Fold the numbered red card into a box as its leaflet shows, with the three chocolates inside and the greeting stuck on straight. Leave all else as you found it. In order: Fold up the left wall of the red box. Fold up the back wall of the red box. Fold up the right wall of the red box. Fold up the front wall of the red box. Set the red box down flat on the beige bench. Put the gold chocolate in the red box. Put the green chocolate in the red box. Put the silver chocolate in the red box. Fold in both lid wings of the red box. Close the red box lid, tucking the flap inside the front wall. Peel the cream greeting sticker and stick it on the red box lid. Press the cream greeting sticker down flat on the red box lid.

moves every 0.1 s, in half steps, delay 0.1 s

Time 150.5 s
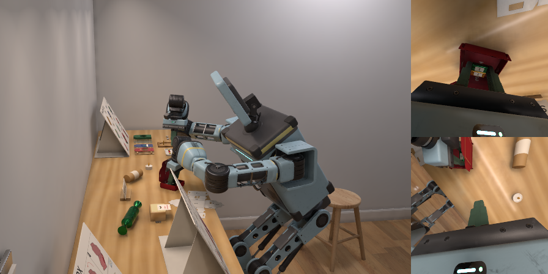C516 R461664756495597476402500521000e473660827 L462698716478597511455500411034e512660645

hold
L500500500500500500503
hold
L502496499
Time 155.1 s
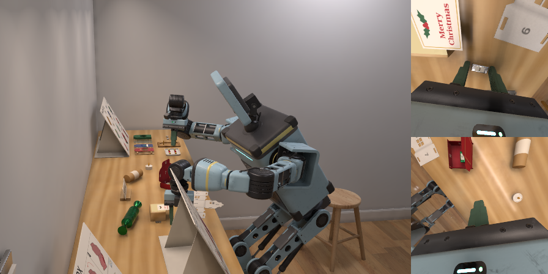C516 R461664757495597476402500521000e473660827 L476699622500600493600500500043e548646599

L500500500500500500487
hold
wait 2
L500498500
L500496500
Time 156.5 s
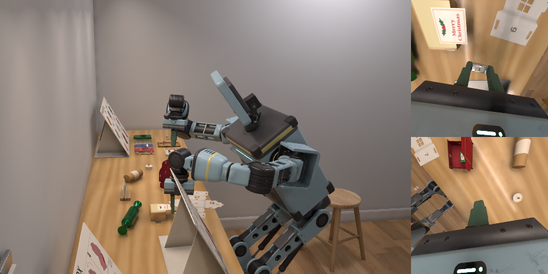C516 R461664756495597476402500521000e473660827 L476687624499600493600501495034e548640600

L491466597503562497500
L489468611503570497500
L487470618502574499500
L487476628502580499500e447482555
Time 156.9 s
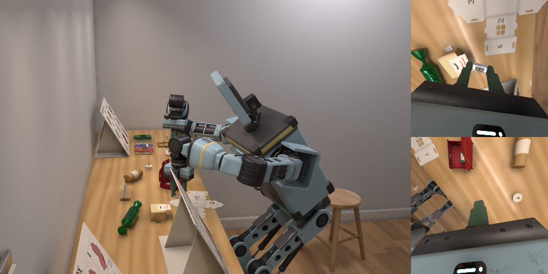C516 R461664757495597476402500521000e473660827 L474679644498600495588499453034e540637607

L486482637503588500500e445486562
L486496639503590500500e443496569
L488508638503588500500
L489518630503582503500
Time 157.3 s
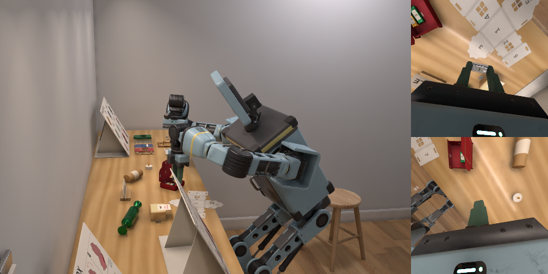C516 R461664757495597476402500521000e473660827 L471675673496600498542500409034e527634621

L488524622501578504500
L489532614501574504500
L490536606501566504500
L492534583500552503500
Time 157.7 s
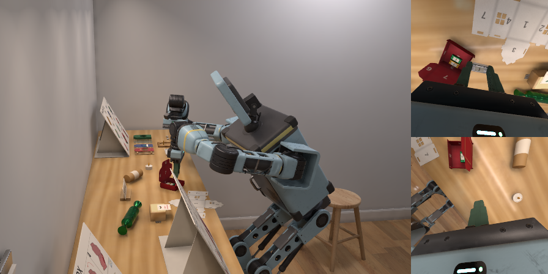C516 R461664757495597476402500521000e473660827 L468680700495600501483500401034e516638638

L495526558500538503500
L497516528501520502500
hold
L500500500
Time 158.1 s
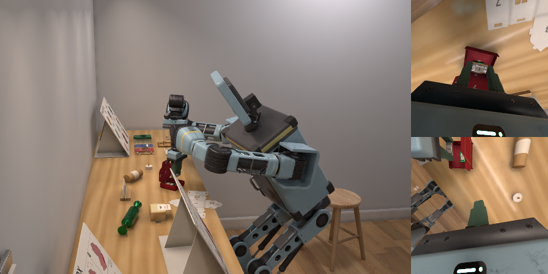C516 R461664757495597476402500521000e473660827 L467686713494600503455499411034e512641648

hold
hold
hold
hold
R488500492497510497500e499494498 L502522499
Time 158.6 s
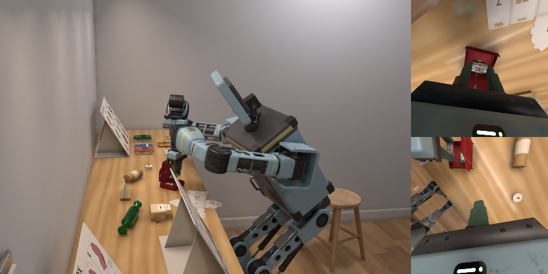C516 R461664757495597476402500521000e473660827 L467686713494600503455500411034e512641648

R475498482497526493512e498480501 L503542497
R458496470496544485500e495464494 L503544497
R445492460494558479524e492452483 L503534497
R440490454493568475500e492444481 L504526499
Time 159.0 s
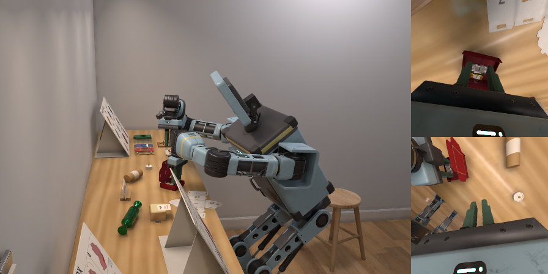C516 R454663752497597475410509544019e472656826 L468694713494600503455500411034e512645647

R441488452493572472511e489446470 L502520499
R455486457495568471500e487466464 L497514503
R472484461496560470512 L493510503
R489476470498548468500 L493506503
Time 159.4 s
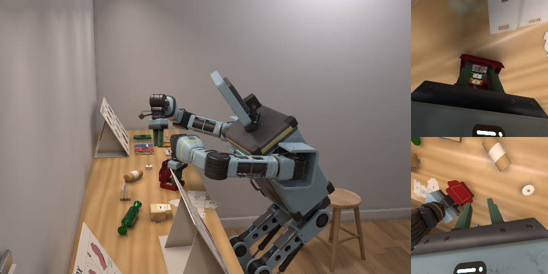C516 R443661742504596471447527581042e470645820 L467698713494600503455500411034e512648646

R503470475501536463507e488480463 L493504503
R510476471504534453500e492476461 L495502504e500500503
R512490467506538447510e492478461 L498502501500500500510e502494499
R512510464511544437500e489494458 Le500496500
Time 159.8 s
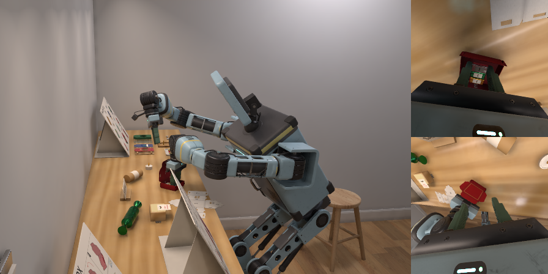C516 R444656736525592468484536592061e467641811 L466699714494600503455500411034e511648648

R513526462517546432512
R513556462521542434500 L500498500
R511576463522536438510 L500496500
R509582470520528448500 L500488500
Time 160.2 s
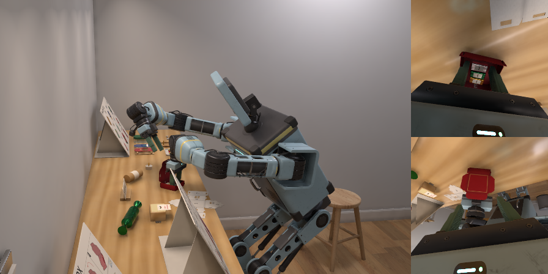C516 R446665727556576467530519593083e464644802 L466699714494600503455500411044e511647648

R505572478517520461507 L503474497
R503542488509510480500 L518448491500500500497
L530432486500498500500
R503500500 L522448490501492502500
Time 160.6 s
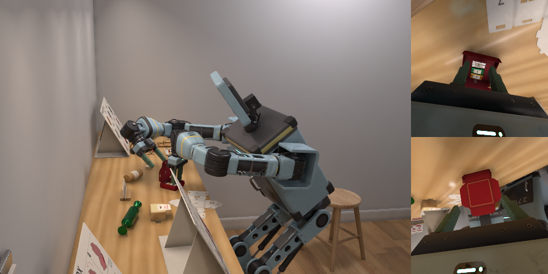C516 R447677723569564466544500590094e463653796 L469690712494600503455500411041e512644646

L507480497501486502483
L497496500504474502500
L496496501507460502500
L498496501508446504500
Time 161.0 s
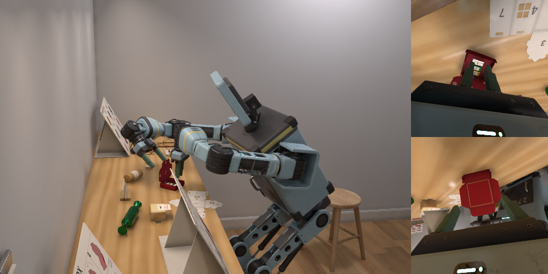C516 R448677724569564466544501590094e463653796 L470685712491599505474502404024e514640643

L498496501511436504500
L498498501515426503500
L497496503518418503500
L496496501521412504500e507492484
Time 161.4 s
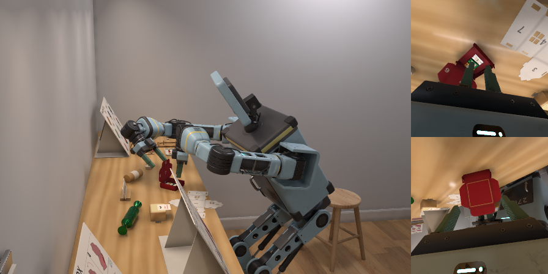C516 R448677724569564466544501590094e463653796 L470685712485599508520511403024e515640641

L496498501522408502500
L497498503527404502500
L497498503531402501500
L497498500534402498500
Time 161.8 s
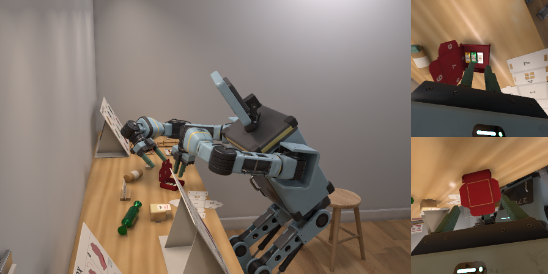C516 R448677724569564466544501590094e463653796 L469684712475596512577527442024e516639638

L498498501536404497500e507500484
L497498503537406496500
L497498503537410496500
L497498503537416496500
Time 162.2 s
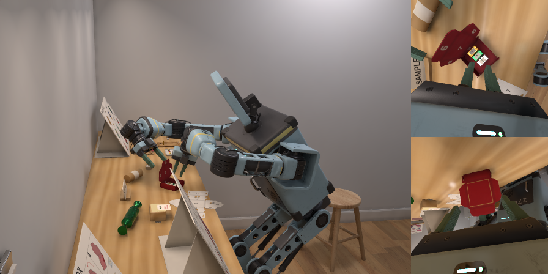C516 R448677724569564466544501590094e463653796 L469684713467593517594531515024e518640634

L496498501537420496500
L497500500536428494500
L498500501533438494500
L498500501529448495500e504506492
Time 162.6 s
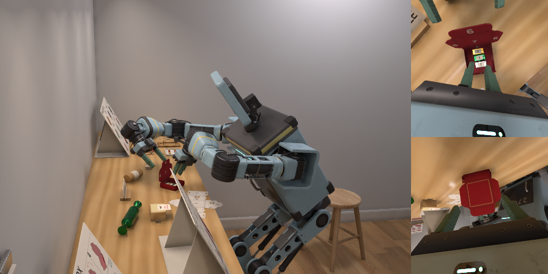C516 R448677724569564466544501590094e463653796 L468684713459589520569516571024e519643631

L498500501525458496500
L498500501516472497500
L498500501509484498500
L500500500504492499500
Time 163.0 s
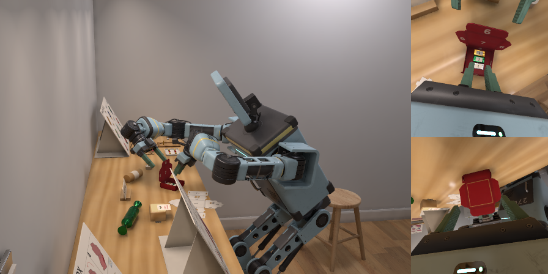C516 R448677724569564466544501590094e463653796 L467684713455587522547502588024e519645629

hold
hold
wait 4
R502504499 L493502503499500496500
R504508499500502497500 L482508507497500493500
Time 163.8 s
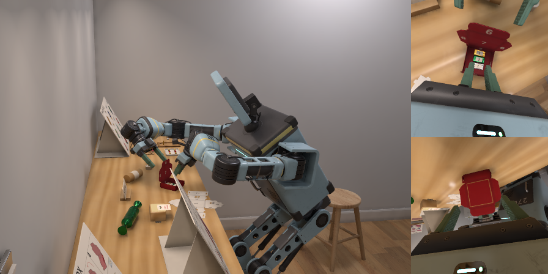C516 R448677723569564466544501590094e463653796 L467684713455587522545501589024e519645630

R507512499 L475512510494502489500
R509514498497502497500 L470516511493502488500
R510516497497502497500 L473514511494500489500
R515514496499502496500 L479510509497500493500
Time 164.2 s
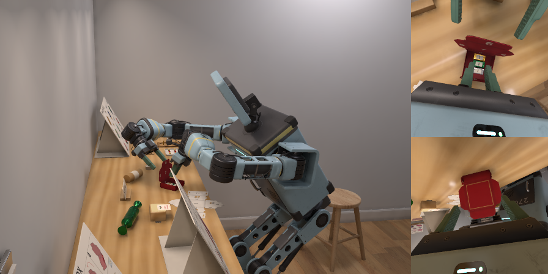C516 R450680723570563465545501589094e463656798 L462686715463591519546501589024e515645637

R521510491499502496500 L490504503
R529506485496500495500
R530504483 L500500500500500500500
R530504486499500496500
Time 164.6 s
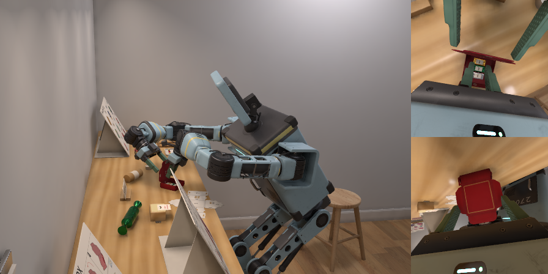C516 R455682721571560463546501589094e463658800 L460687716465592518546500589024e515646639

R522504490
R517504492
R512502493
R509502495
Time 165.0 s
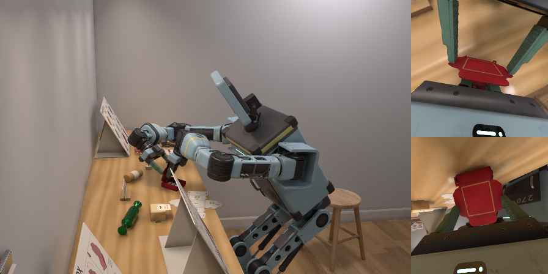C516 R459682718572559463546500589094e464659801 L460687716465592518546500589024e515646639

R507502497
hold
R503500497
R503500497500500500492
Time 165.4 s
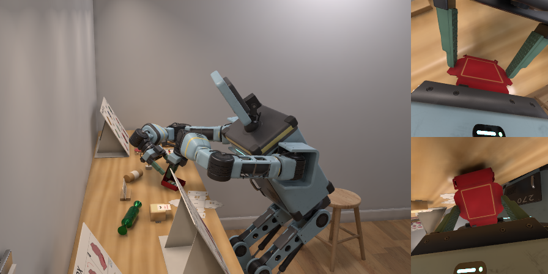C516 R460682718572559463546500589094e464659801 L460687716465592518546500589024e515646639

R503498497
hold
hold
R502500499500500500491
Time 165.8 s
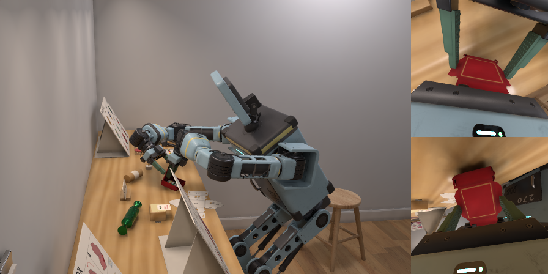C516 R461682718572559463546500589086e464659801 L460687716465592518546500589024e515646639

hold
R502500499500500500490
hold
hold
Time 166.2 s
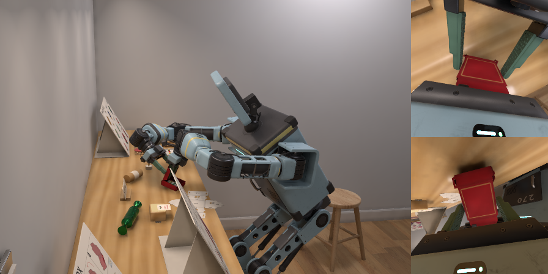C516 R461682717572559463546500589071e464659801 L460687716465592518546500589024e515646639

hold
R503500500
R504498499500500500512
R506496498499500498500
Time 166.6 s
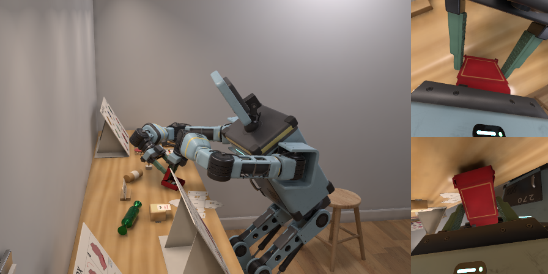C516 R461682717572559463546500589074e464659801 L460687716465592518546500589024e515646639

R507496497
R507498497
R507498497499500498500
hold
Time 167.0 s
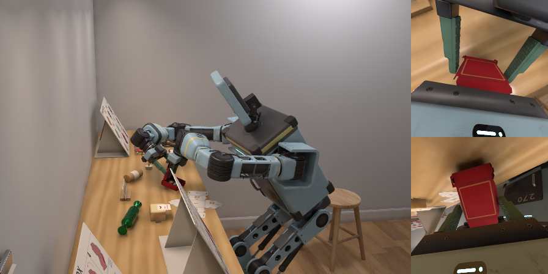C516 R462681717572558462546500589084e464659801 L460687716465592518546500589024e515646639

R502500499
R500500500500500500495
hold
hold
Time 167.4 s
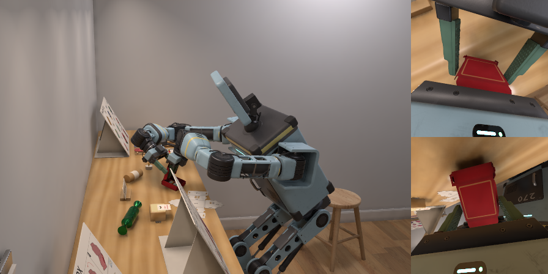C516 R463681717573557462546501589079e464659802 L460687716465592518546500589024e515646639

hold
R500500500500500500495
hold
hold
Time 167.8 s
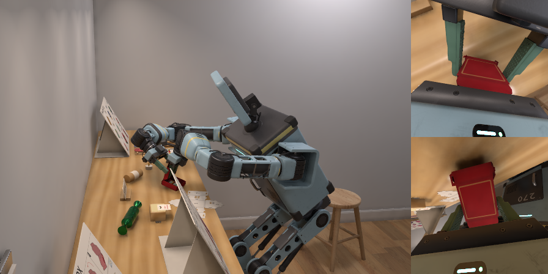C516 R463681717573557462546501589074e464659802 L460687716465592518546500589024e515646639

hold
R500500500500500500495
hold
hold
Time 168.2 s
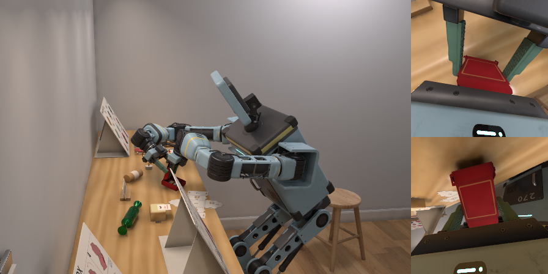C516 R463681717573557462546501589072e464659802 L460687716465592518546500589024e515646639

hold
R497508500503500503500 L512498493506500511500
R497516500503500507500 L527498486512500524496
R498522501504500512500 L541496477518500535500
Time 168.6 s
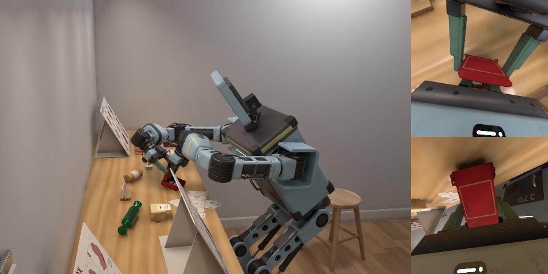C516 R463682717572559462546500589072e464659802 L461687715460589520546501589024e516646636

R498524501507500515500 L551496474520500538500
R500518500509500518500 L557494472519500536500
R504512499512500521500 L557490472518500532490
R507510497513500526500 L552484476516500526500e546520445
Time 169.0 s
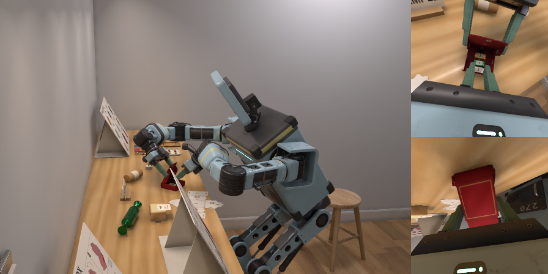C516 R463687717562571467546501589072e464657802 L474686709435569533546501589010e528654616

R507512497514500527500 L542480479509500518490
R509512495517500530500 L526472487505500509500
R509514495518500532500 L511466494
R509516495518500535500 L503464497
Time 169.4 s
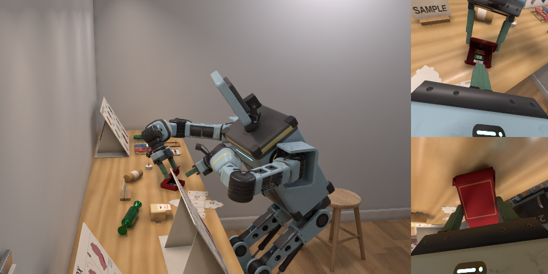C516 R465689716544587476546501589072e464651801 L481680706430561536546500589000e533653610

R507516497518500535500e501462489 L498468501
R506516498517500530500 L482484509
R504514499514500527500 L465498518
R503512497512500524500 L456506522
